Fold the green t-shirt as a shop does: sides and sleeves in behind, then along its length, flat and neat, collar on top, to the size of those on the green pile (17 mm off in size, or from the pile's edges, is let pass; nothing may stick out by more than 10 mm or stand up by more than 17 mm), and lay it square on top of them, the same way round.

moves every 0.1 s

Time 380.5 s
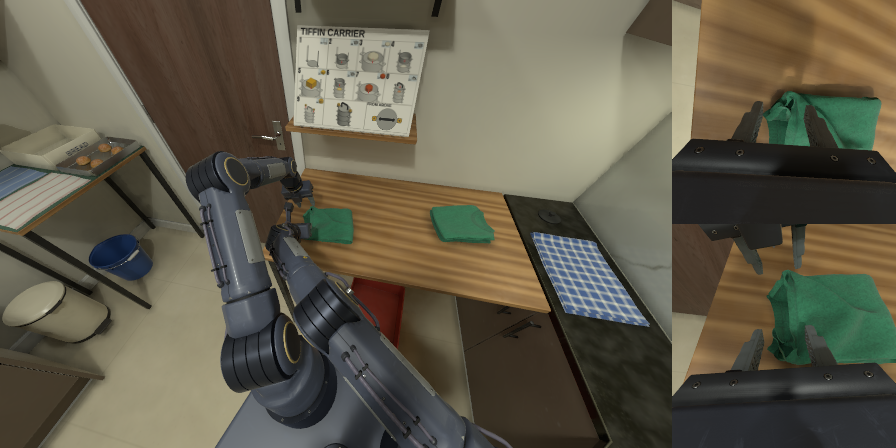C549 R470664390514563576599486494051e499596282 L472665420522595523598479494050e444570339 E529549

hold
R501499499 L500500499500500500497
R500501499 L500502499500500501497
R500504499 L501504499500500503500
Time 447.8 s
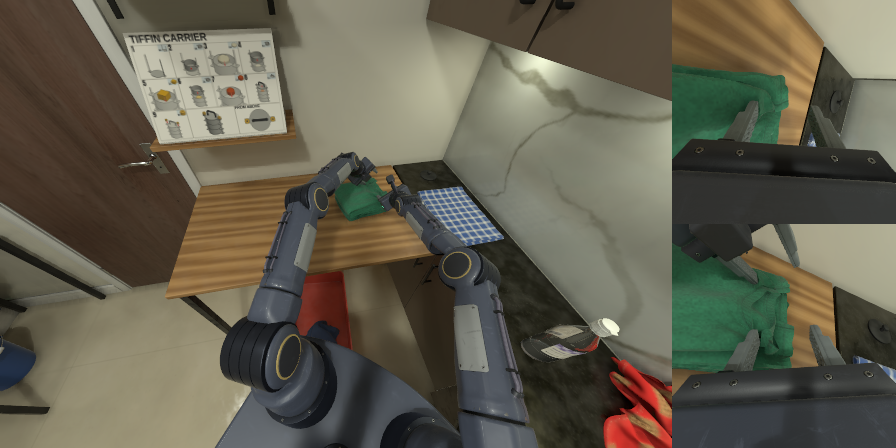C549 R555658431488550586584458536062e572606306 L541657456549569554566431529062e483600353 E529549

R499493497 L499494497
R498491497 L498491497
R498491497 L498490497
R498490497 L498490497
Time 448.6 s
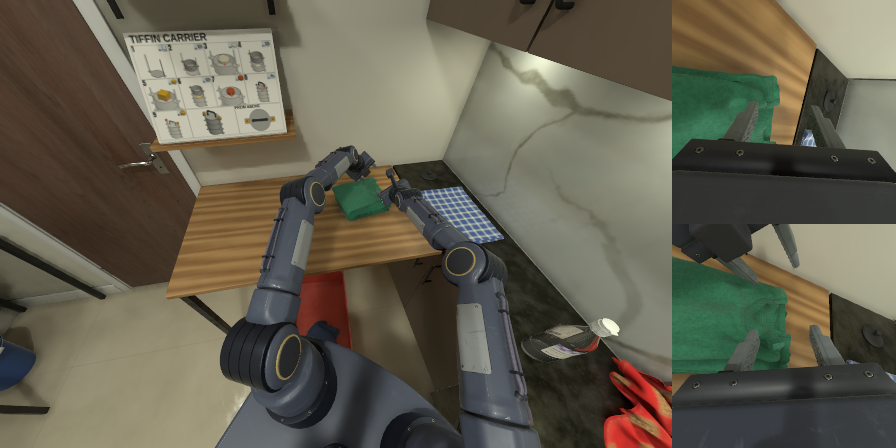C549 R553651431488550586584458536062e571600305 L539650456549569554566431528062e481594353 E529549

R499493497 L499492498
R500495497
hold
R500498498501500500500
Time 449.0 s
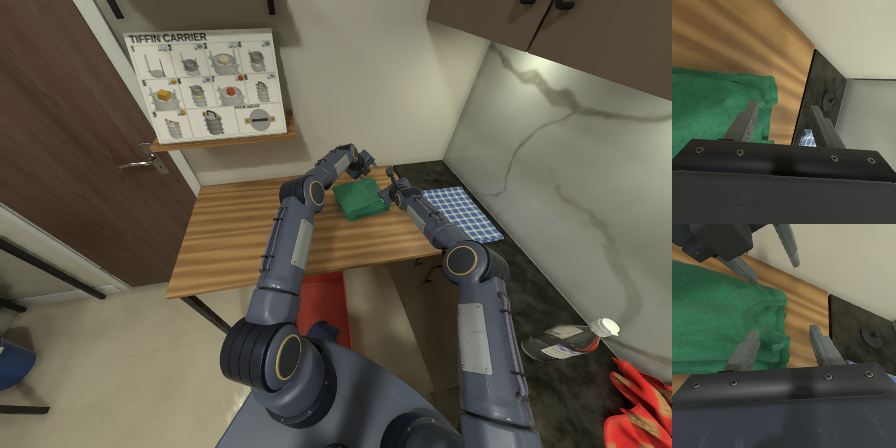C549 R553650431488550586584458536062e571599305 L539649456549569554566431529062e481593352 E529549

hold
hold
R501501498501500499497 L502499499501500500503
R502503499502500499494 L504500500502499500508
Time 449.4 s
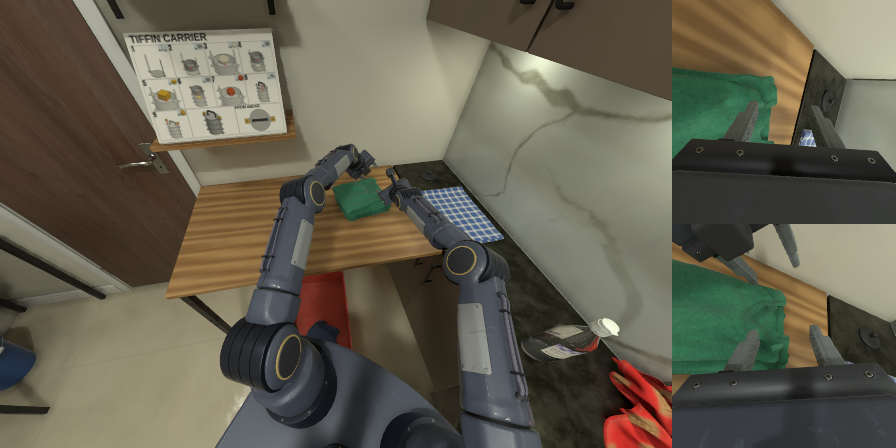C549 R553650431489549587583457535062e571599305 L540649456548568554566431528062e481593352 E529549

R503504500502499499500 L507500502503498499500
R505504500502499498489 L508500503503498499513
R506505501503500498500 L508500503503498500500
R505505501503500498496 L508500503503498500505
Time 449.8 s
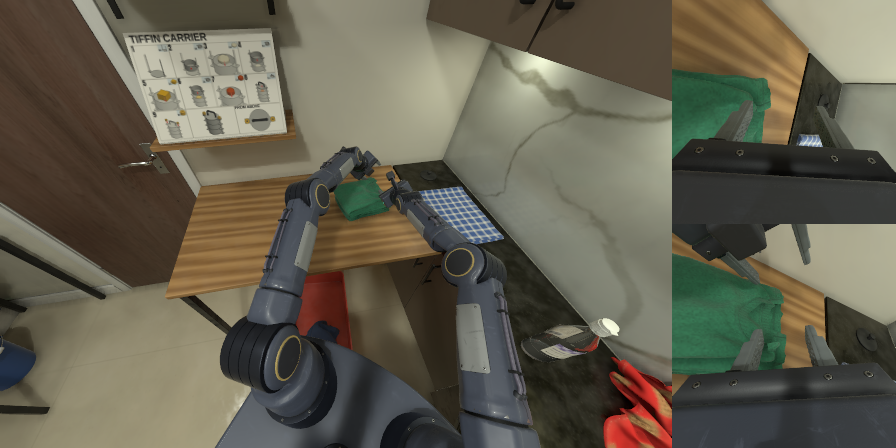C549 R555653432489546588582454534047e572602306 L543650458547566559565429527080e484595352 E529549

R505505500503499498500 L508501503503498500500
R504504500503499499497 L508500503503498500504
R503503500503499499500 L508500502503498500500
R503503499 L505500502
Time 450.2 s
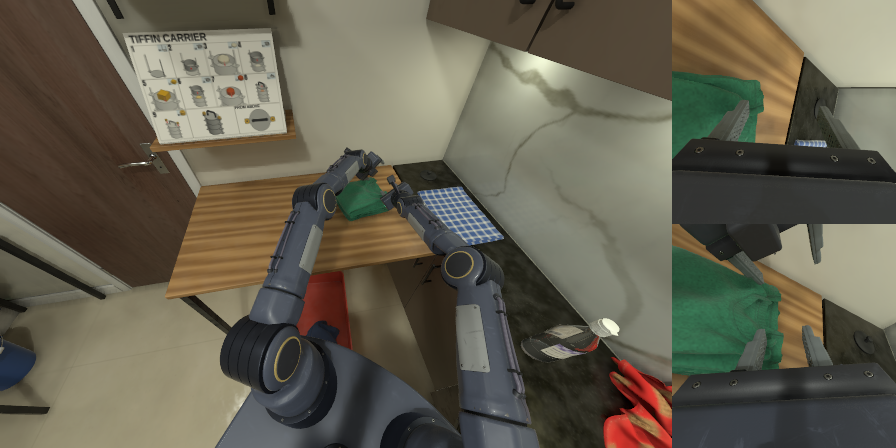C549 R556655433489543590580451534044e573605306 L546651460546563563564428526084e488598352 E529549

R502500499501500499500
L501499498
hold
R500499497
hold
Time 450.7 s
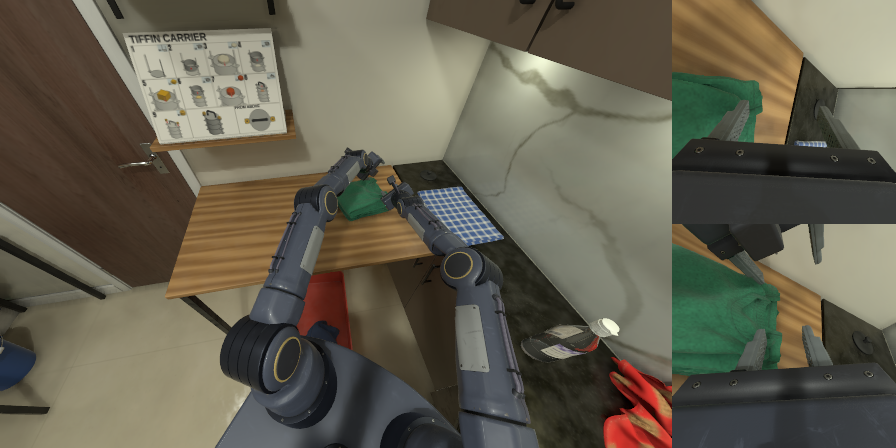C549 R557655433489543590580450533044e573606306 L547651460546563563564428526084e489600352 E529549

hold
R500499497 L500499498
R500501497501500500500 L500501498500499500500
R501503498 L500504498
R501504498 L500504498
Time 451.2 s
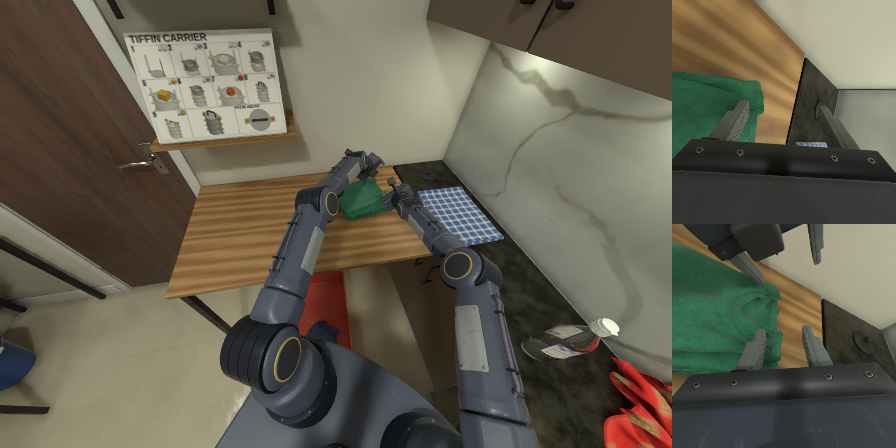C549 R557656433489542590580450533044e573607306 L547652461545563563564428527084e489601352 E529549

R501505498500499501500 L500504498
R500505497 L500504498
R501504497 L501505498
R500504498 L501505497
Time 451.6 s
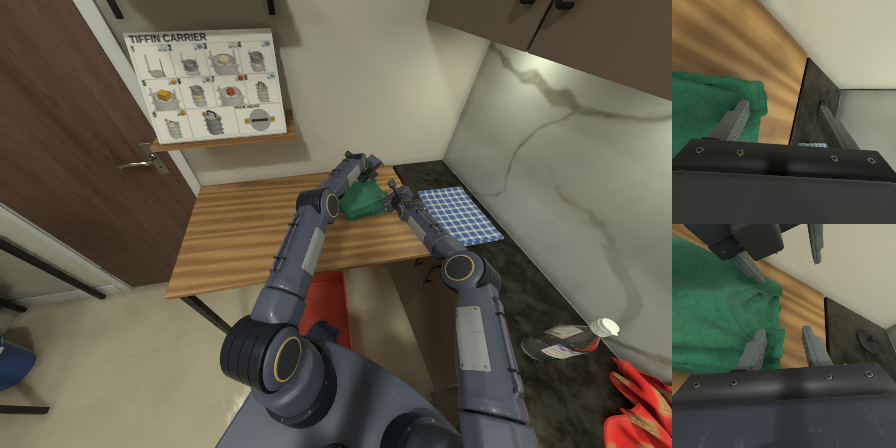C549 R557659433488542590580450534044e574610306 L547655461545563563564428527084e490603352 E529549

R500505498 L500504497
R501505497 L500504498
hold
R500500497 L500501497
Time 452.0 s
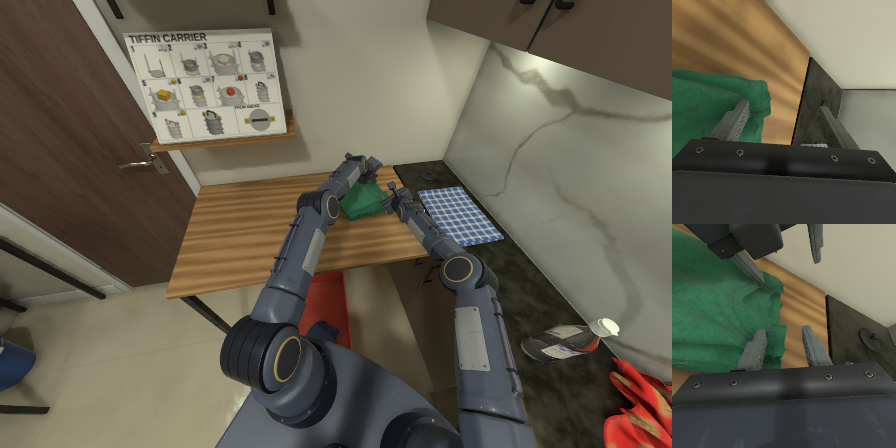C549 R558661433488542590580450534044e574612306 L547656461545563563564428527084e490604353 E529549

hold
hold
hold
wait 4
R500498497501500499500 L501498498
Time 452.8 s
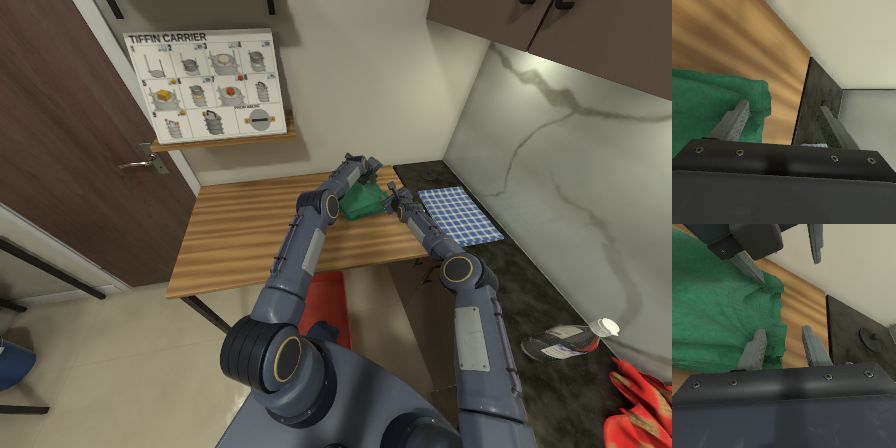C549 R558661433488542590580450534044e574612306 L547656461545563563564428527084e490604353 E529549

R501498497 L501498499501499499500
R502498498 L502499499
R503498498500501499500 L502498499501500499500
R503499498501501498500 L503498498501500498500
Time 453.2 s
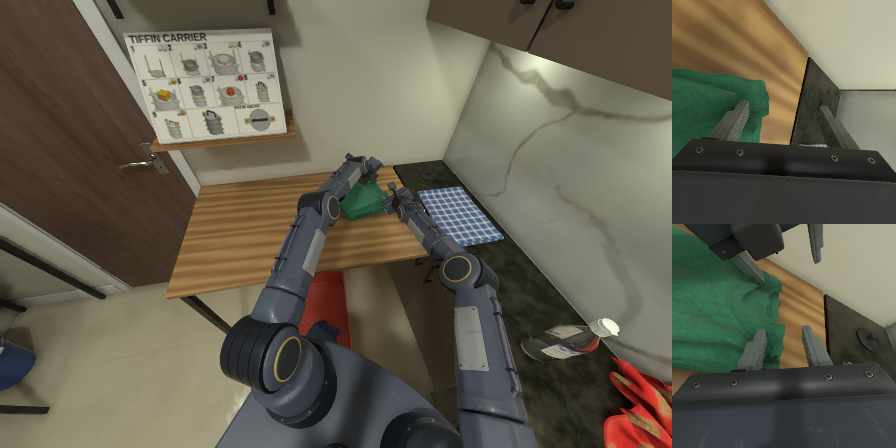C549 R558661434489542590579449533044e574611306 L548656461546562564563427526084e490605353 E529549

R503498498 L502498499501500498500
R503499498500500499500 L502498499501500498500
R504498498500500499500 L502499499
R503498497501500498500 L502498499501500498500
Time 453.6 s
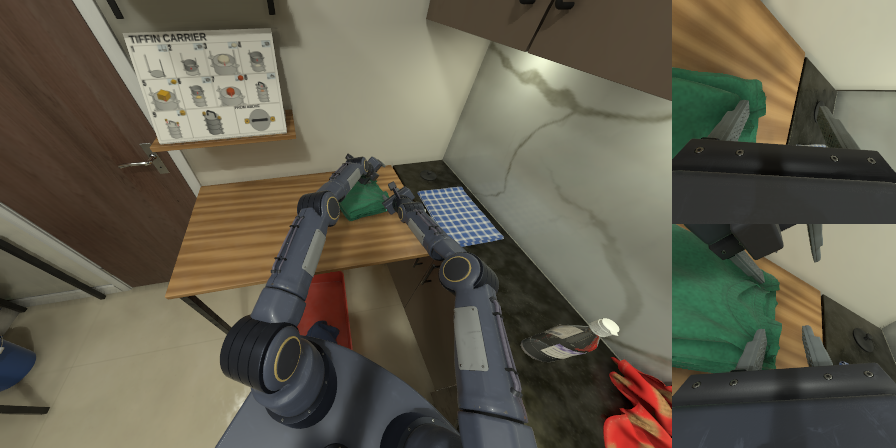C549 R560660434490541591578447533044e574612306 L549656462547560565561425526084e490605353 E529549

R503498497 L502498499
R501499498 L501498499
R502499498500500499500 L502498498501500499500
hold
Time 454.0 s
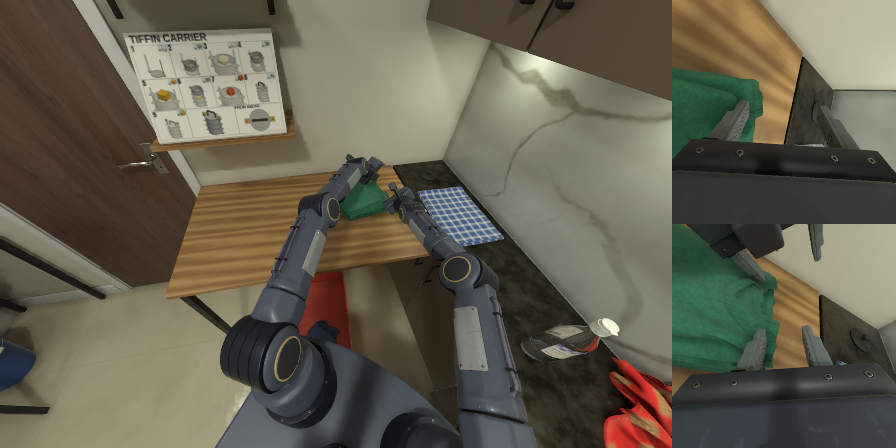C549 R561660434491541591577445533044e574612306 L550656462548559565559423525084e491607353 E529549

hold
hold
hold
R500494497 L499495498
R499490497500501501500 L499491497499501501500
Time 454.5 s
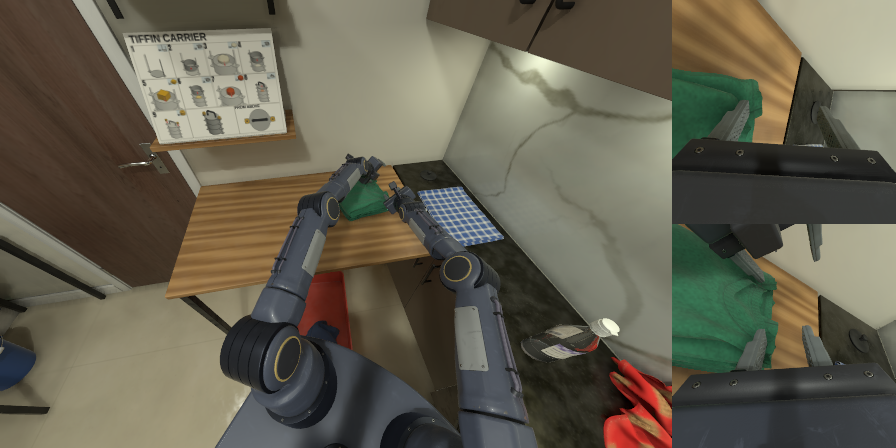C549 R561659434491541591577445532044e574611306 L549655462548559565559423525084e490606353 E529549

R499487497500501502500 L499488497
R498489497500500502500 L499490497499500501500
R497493497 L496494496499500502500
R494497496499500502500 L493498494499500503500
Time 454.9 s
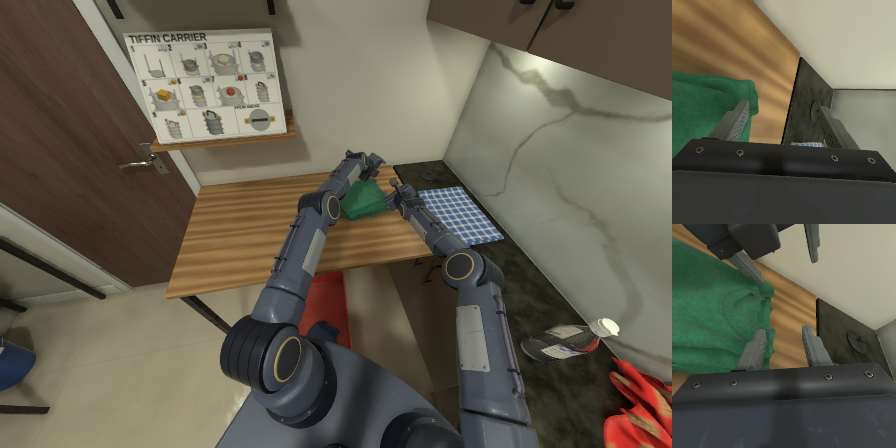C549 R560656434490541591579447532044e574607306 L548652462547561564561425526084e490605353 E529549

R492499496499500502500 L491499493499500504500
R492499496499500502500 L492500493499500503500
R495503496 L495502495
R499505497 L498505497500500501500
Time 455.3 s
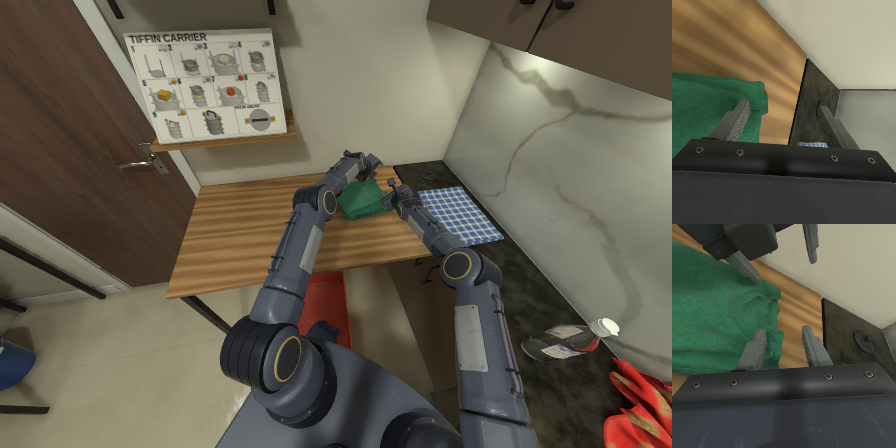C549 R557657433489542590580450533044e573606306 L545653460545563563564428527084e488600352 E529549

R500507497 L500505498
R501507497 L501505498
R500507497 L500505498
R500506498 L500506498
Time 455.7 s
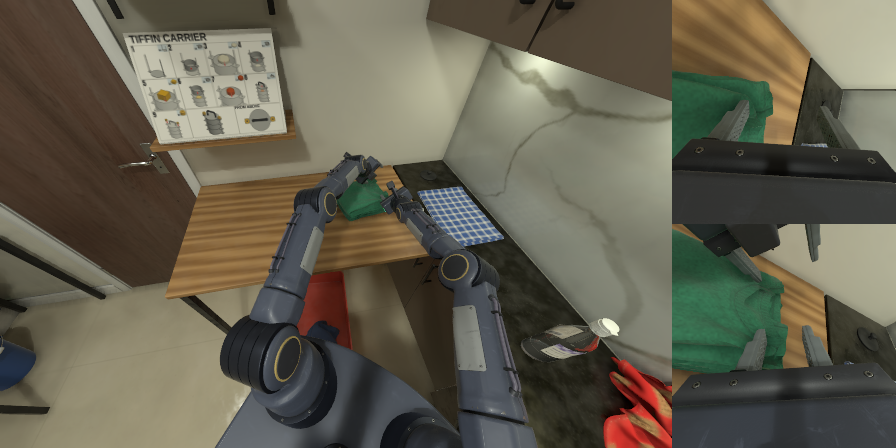C549 R557660433489542590580450533044e572609306 L546656461545563563564428527084e489602353 E529549

R500503498
L500500497
hold
hold
hold
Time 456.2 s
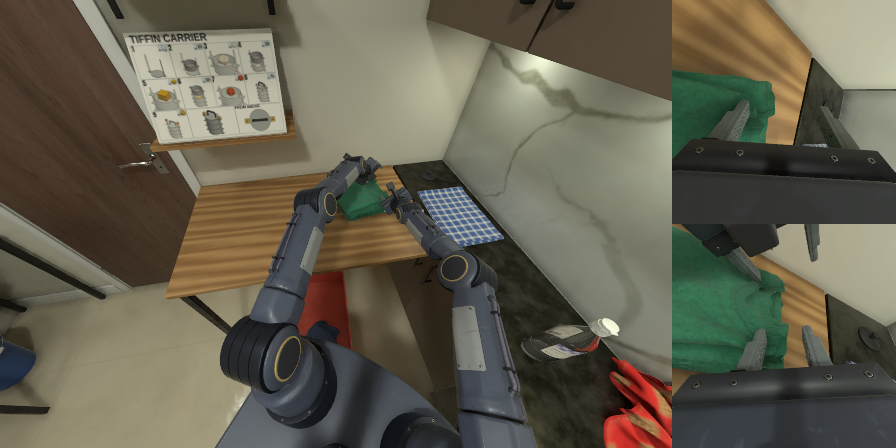C549 R557661433489542590580450533044e572610306 L546657460545563563564428527084e488602353 E529549

L501500498
R499500497501499500500 L501501498
hold
R500499498 L500501498
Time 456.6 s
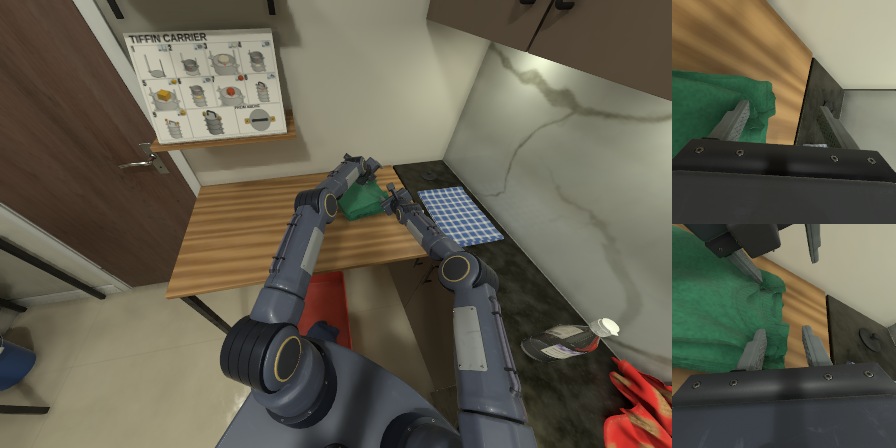C549 R557661433488541590580450533044e573611306 L546657461545563563564428527084e489603353 E529549

R500499498
L500501498
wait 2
L501501498
R501499498 L501501498500500499500
